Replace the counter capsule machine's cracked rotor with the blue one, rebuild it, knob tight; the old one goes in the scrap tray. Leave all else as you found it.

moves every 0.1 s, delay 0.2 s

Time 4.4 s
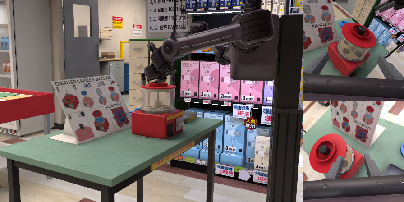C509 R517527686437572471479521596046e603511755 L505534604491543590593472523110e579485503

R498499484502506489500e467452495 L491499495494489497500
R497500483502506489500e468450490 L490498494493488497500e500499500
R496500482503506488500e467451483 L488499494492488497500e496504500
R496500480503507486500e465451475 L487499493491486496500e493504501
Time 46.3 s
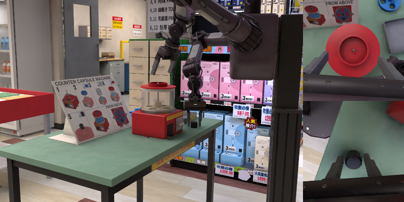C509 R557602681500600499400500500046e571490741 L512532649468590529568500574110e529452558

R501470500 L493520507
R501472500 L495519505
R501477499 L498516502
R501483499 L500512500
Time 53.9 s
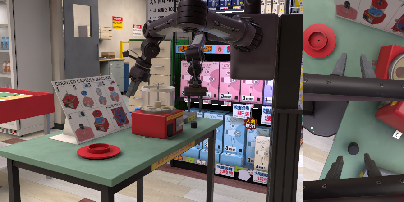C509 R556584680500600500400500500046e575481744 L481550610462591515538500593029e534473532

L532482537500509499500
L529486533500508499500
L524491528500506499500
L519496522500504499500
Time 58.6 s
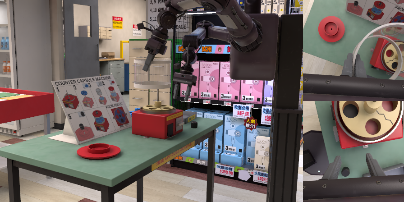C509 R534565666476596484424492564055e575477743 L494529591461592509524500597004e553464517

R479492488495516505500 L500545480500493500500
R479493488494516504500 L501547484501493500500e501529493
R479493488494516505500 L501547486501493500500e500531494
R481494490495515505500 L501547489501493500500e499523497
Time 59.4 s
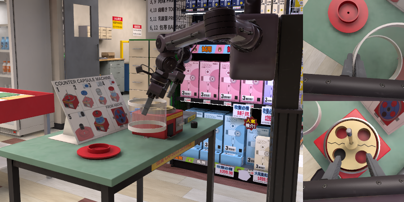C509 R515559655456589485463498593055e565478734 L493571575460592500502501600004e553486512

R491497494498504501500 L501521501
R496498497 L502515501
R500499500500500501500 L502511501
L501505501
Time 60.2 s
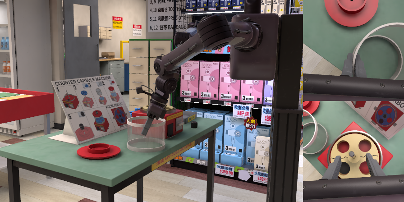C509 R510558652453587486471500596055e563478731 L493586575460592500499500600004e550489514

R494515498
R495521499
R498523500
R500519501
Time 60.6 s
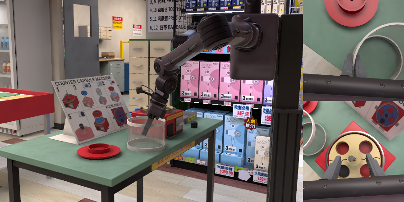C509 R508563651453587486471500596055e561480730 L493586575460592500499500600004e550489514

R501512500
R501506500e497500497
Re498498498
hold
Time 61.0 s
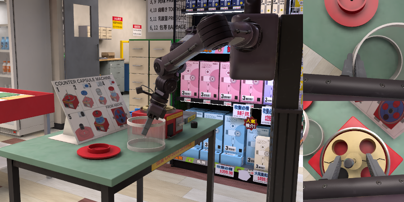C509 R507571651453587486471500596055e560485729 L493586575460592500499500600004e550489514

R502499501500500500468
hold
hold
hold
hold
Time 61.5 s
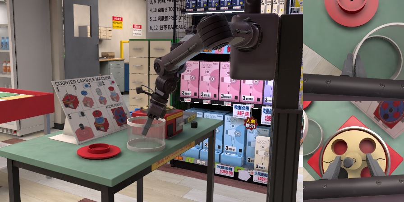C509 R507571651453587486471500596049e560485729 L493586575460592500499500600004e550489514

hold
R501498500
R501490500
R501480500
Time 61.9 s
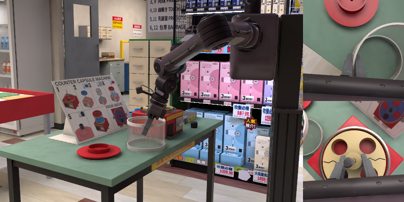C509 R507571651453587486471500596033e560485729 L493586575460592500499500600004e550489514

R501471501
R501464501
R501460500
R501458500
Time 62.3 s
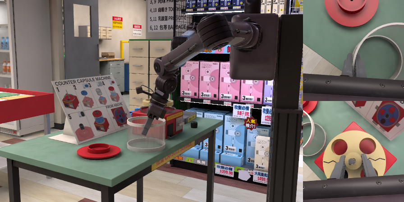C509 R507559651453587486471500596033e562479729 L493586575460592500499500600004e550489514

R501458501
R501459501
R501460501500501500500e506479498
R502463504500502500500e508478499
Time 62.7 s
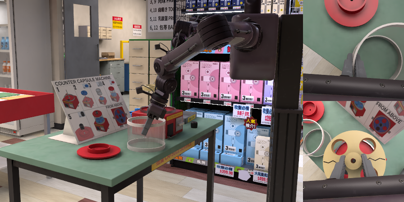C509 R507540651453587486471500596033e564470730 L493586575460592500499500600004e550489514

R505470512500503500500e515477505
R508478522500504500500e520481512
R512490534500506500500e522496521
R516502542500509500500e522510526
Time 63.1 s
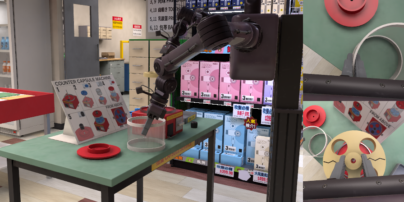C509 R509527656452587488476500597033e571460732 L493586575460592500499500600004e550489514

R517511546500511500500
R517517546500511500500
R518521545500511500500
R517523545500512500500
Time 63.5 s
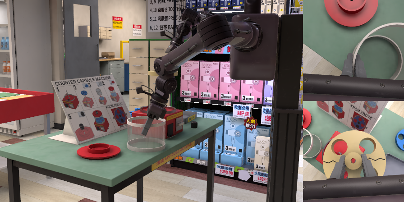C509 R515531676451587495491500600033e582466745 L493586575460592500499500600004e550489514

R516526544500512500500
R516528542501511500500
R516530541501511500500e529517514
R516531540500512500500e530517512
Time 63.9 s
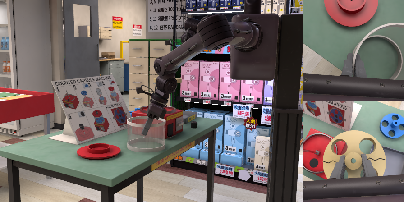C509 R522543696451587504509500600033e595475754 L493586575460592500499500600004e550489514

R515531538500512500500e528519510
R515533537500511500500e528519508
R514536536500511500500e525516506
R514538534500511500500
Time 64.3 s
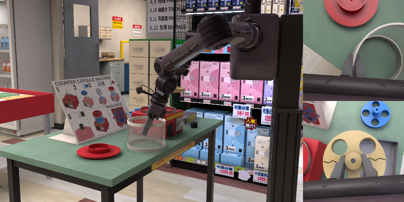C509 R528558713453587513526500596033e609483759 L493586575460592500499500600004e550489514

R512538529500510500500
R510537524501510501500
R507532517501507501500
R505527510500504500500 L501500500
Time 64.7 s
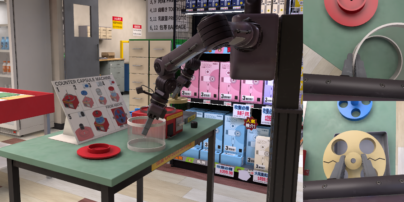C509 R533575727455587521542500591033e617489760 L494586575460592500499500600004e550489514

R504520505500503500500
R502513502
R501505501
hold
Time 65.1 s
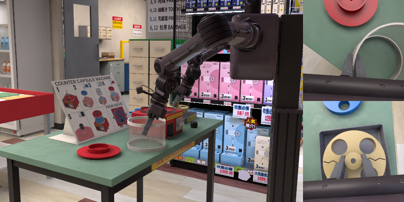C509 R534585730456587523546499589033e617492760 L494586575460592500499500600004e550489514

R501499499
R501499499
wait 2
R500499499
hold
R500499499
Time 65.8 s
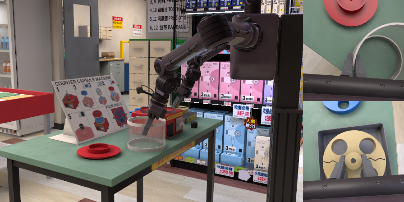C509 R534586730456587523546500589033e617492760 L494586575460592500499500600004e550489514

hold
hold
hold
R501508500
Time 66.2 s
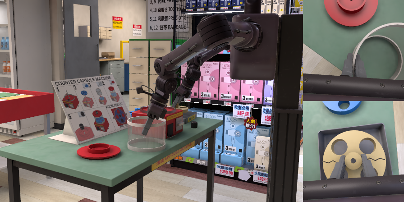C509 R534586730456587523546500589033e616492760 L494586575460592500499500600004e550489514

R501517499
R501520499
R501519500e490503499
R501516500
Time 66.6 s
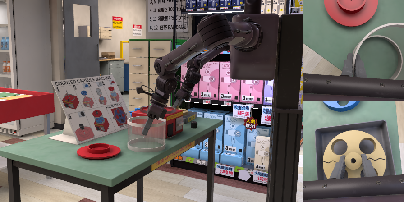C509 R534592730457587523546500589033e614494760 L494586575460592500499500600004e550489514

R500511500
R502506499
hold
hold
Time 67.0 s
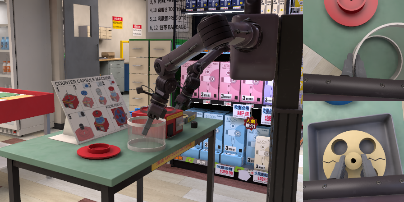C509 R534597730456587523546500589033e612495760 L494586575460592500499500600004e550489514

hold
R501499500
hold
hold
hold
R500500500500500500522
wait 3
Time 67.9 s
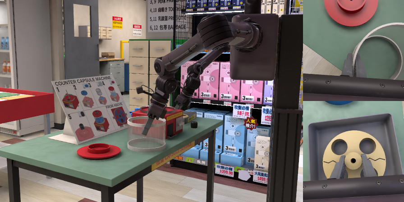C509 R534597730456587523546500589033e612495759 L494586575460592500499500600004e550489514

hold
hold
R501498499
R503493499
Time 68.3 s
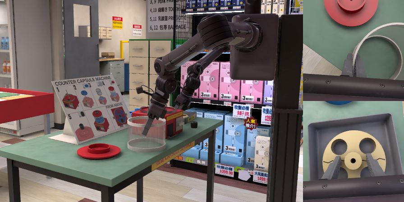C509 R534597730456587523546500589055e612495759 L494586575460592500499500600004e550489514

R504486498
R503483498
R499485500
R491488504499502500500
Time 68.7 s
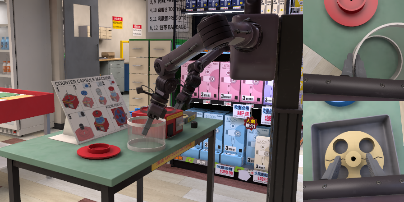C509 R535592729456587523546500589055e614493760 L494586575460592500499500600004e550489514

R481491508500503500500
R470493512500504500500
R460494516500506500500
R456495518501508500500e459498491
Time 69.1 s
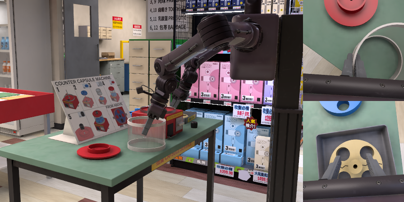C509 R526588732457587524550500587055e609493759 L494586575460592500499500600004e550489514

R455495519501508501500e460497489
R455495519500508501500e462498487
R456496519500508501500
R457496518501508501500
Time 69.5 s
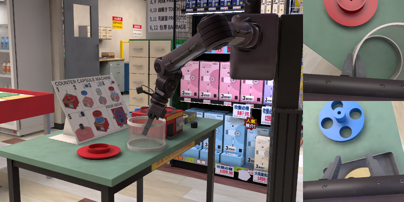C509 R506587741460587530560500580055e592492754 L494586575460592500499500600004e550489514

R460498517501507500500
R466498514500506500500
R473498511500504501500
R481498508501502501500
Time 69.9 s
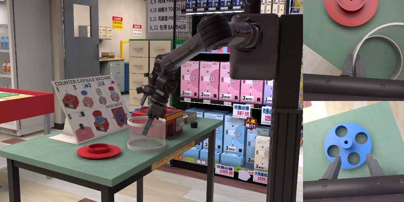C509 R487586748464587534569500573055e578494746 L494586575460592500499500600004e551489514

R488498506
R494499503500501500500
hold
R501499500
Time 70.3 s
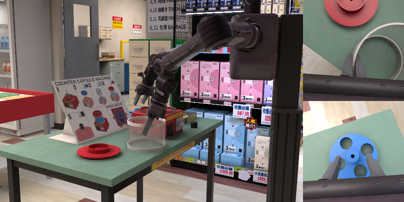C509 R481586751464586536570500571055e573495742 L493586575460592500499500600004e550489514

hold
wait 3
R501500501
hold
hold
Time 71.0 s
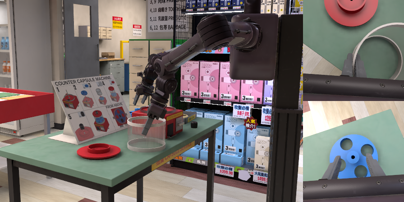C509 R480586751464586536571500571055e572495742 L494586575460592500499500600004e550489514

hold
R498507501
R496515503500499501500
R496521503
R498522501
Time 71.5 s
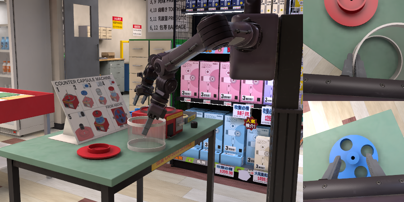C509 R480588751464586536570500571055e571497741 L494586575460592500499500600004e550489514

R500518500
R501512500
R501505500
hold
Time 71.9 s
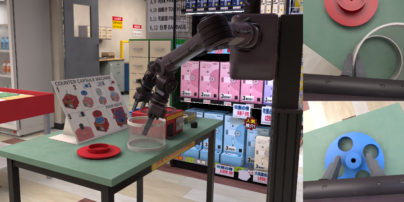C509 R478596752464586535570500571055e570501739 L494586575460592500499500600004e551489513

hold
R501499500500500500468
hold
hold
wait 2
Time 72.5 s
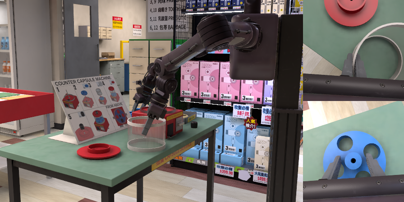C509 R478598752463586535570500572055e569502738 L494586575460592500499500600004e551489514

hold
hold
hold
R501498500
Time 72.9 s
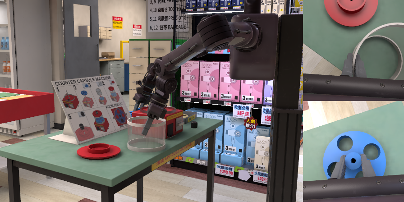C509 R478598752463586535570500572031e569502738 L494586575460592500499500600004e550489514

R501491500500500500490
R502481499
R503471494500497500500e502483505
R504463487500494500500
R506459479500490500500
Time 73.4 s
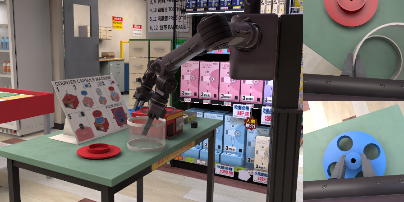C509 R479591751463586535568500573031e571497741 L493586575460592500499500600004e551489513

R507459472500486500500
R508460467500483500500
R510462464500482500500
R511464462500483499500
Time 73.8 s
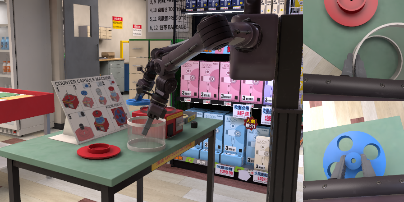C509 R481573739456586527552500585031e578487746 L493586575460592500499500600004e551489514

R510466461500483499500
R510467459500482500500
R511468458499482500500e505485501
R512469457499482500500
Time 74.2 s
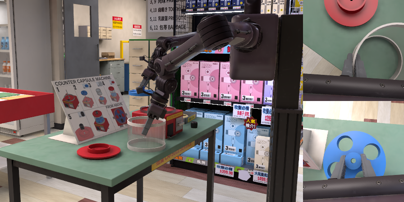C509 R486558722451586515528500596031e583481749 L494586575460592500499500600004e550489514

R513471457500482500500
R513472456500482500500
R512472455500483500500
R512474454500483500500
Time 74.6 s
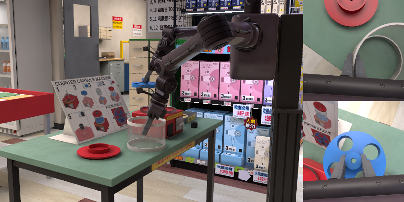C509 R492545703449586500500500600031e585475749 L494586575460592500499500600004e550489514

R514476454500482499500
R514477453499482500500e492487491
R514478452499483500500
R515481452500483500500
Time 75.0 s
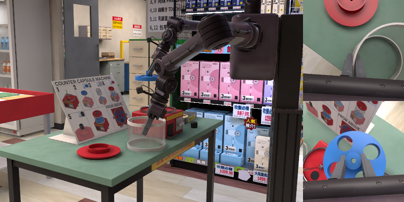C509 R498534683451586487474500596031e582470746 L494586575460592500499500600004e550489514

R515485452500483500500
R515491455500485500500
R513497460499487500500
R511506469499491500500
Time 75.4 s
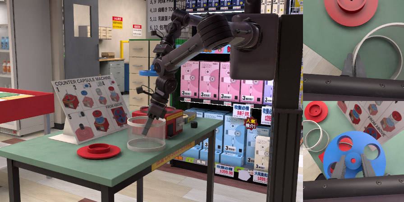C509 R504528661456586475451500587031e576466740 L494586575460592500499500600004e550489514

R508513479500494500500
R505514489e493503495
R503511496499498500500e498503499
R502505499
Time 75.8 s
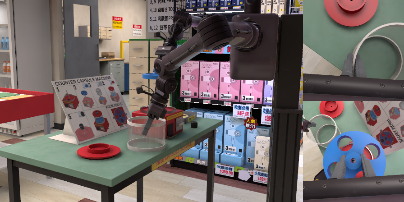C509 R507532651459586471442500581031e571467736 L494586575460592500499500600004e550489514

R502501501
hold
hold
R501506501
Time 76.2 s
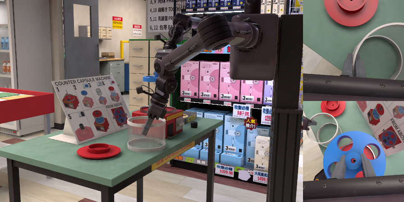C509 R508534651459586470441501581031e571468737 L494586575460592500499500600004e550489514

R501514501
R501519501
R501521501
R501527500
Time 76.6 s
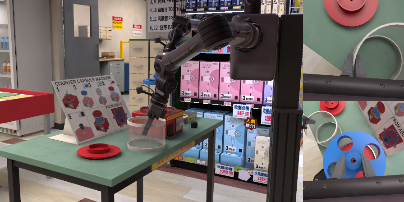C509 R508540651460586470441501581031e570470737 L494586575460592500499500600004e550489514

R501532500
R502535501
R502536501
R502531500
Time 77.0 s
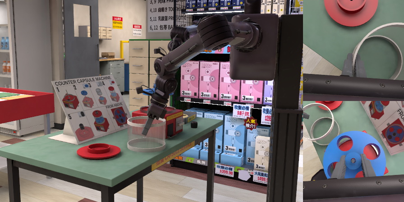C509 R507554651460586470441501581031e568478737 L494586575460592500499500600004e550489514

R502525500e496512498
R501519501e497508498
R501515501e497508498
R502512501e497507498
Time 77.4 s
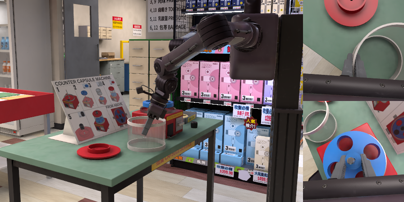C509 R507566651459586470441501581031e567484736 L494586575460592500499500600004e550489514

R501510501
R501505501
hold
hold
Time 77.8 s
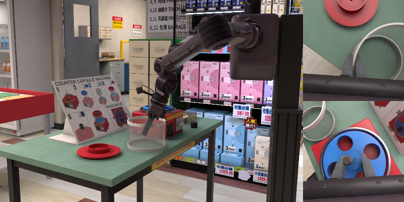C509 R507570651459586470441500581031e566486736 L494586575460592500499500600004e550489514

R501501500500500500524
hold
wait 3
R501500500
hold
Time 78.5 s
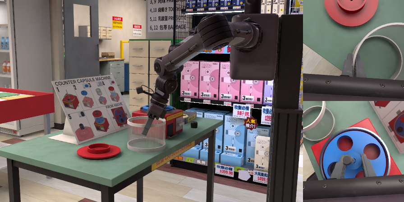C509 R508571651459586470441500581046e566486736 L494586575460592500499500600004e550489514

hold
R502497501 L501498500
R503490502 L501491500
R505483504 L500481501
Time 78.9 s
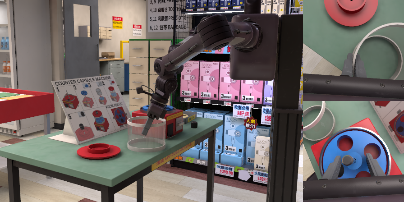C509 R508571651459586470441500581055e566486736 L494586575460592500499500600004e551489513

R508483505 L500470502
R512486507501498500493 L502463503500502500500
R518492510503494499500 L502457505500504500500
R524498513505491497491 L501452507500505500500
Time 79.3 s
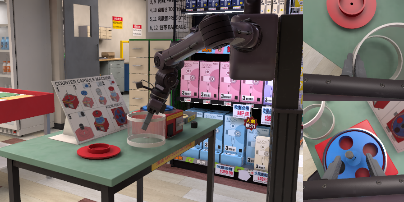C509 R510565652459586470441500580055e569482739 L493577575461592500500500600004e553487512

R528503516507488496500 L501450509501506500500
R530505517508485496500 L501449512501507500500
R531506517508484496500 L501449516500507500500
R532508518508484495500 L502450520500507501500e488478511
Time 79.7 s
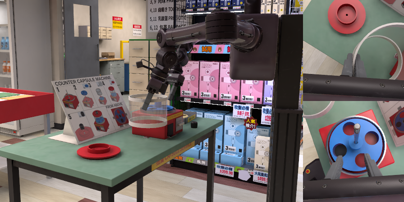C509 R520564659468590472428496570046e574480743 L494556578461592504509500600004e555484511

R531510518509484495500 L502452523500508501500e489472512
R530510518509484495500 L502453526500508500500e489466515
R531511517509484495500 L502457531501507500500e490460520
R530512517509484496500e502495500 L503461535501507500500e493455523
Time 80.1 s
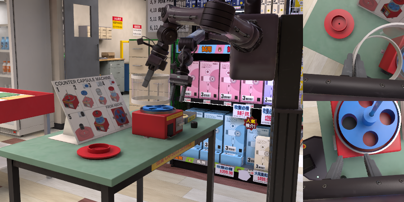C509 R534568666480596478413494549046e578478745 L494534587461592508521500598004e550472516

R529514517508484496500 L504466540500507500500e494454528
R528516517508485495500 L504472543500507500500
R526518516508485495500 L503483547501507500500
R522519513508486496500 L503495550501508500500
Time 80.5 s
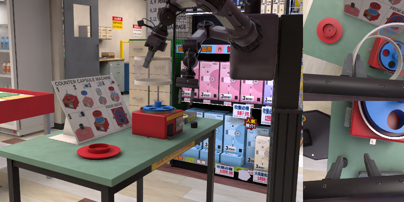C509 R547574674491599487403495525046e579477746 L495518603462592512531501595004e546454528

R517519510507488497500 L503509548501508500500
R513518507505491498500 L504521543501507500500
R509516504504494498500 L504532535501507500500
R504513502502496499500 L503539527501508500500e482510521
